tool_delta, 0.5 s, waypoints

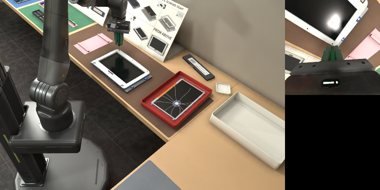R -80 819 1166, 0 100 -1, -99 0 14, 17. Base. Camera 900, 4 72 69, 100 -5 0

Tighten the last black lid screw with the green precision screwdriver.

R500500498501500377483 B500500500
